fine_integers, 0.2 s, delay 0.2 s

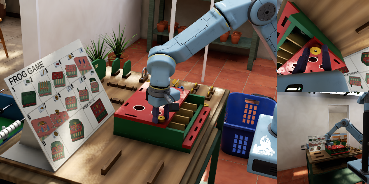R 478 337 110, 1 0 -100, 49 87 1, 36. Camera 147 1438 730, 31 -85 -42, -93 -36 5
47772,33689,10998,7958,30326,84,3613

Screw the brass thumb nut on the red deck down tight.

46358,33761,10980,-5999,30825,-5,3612
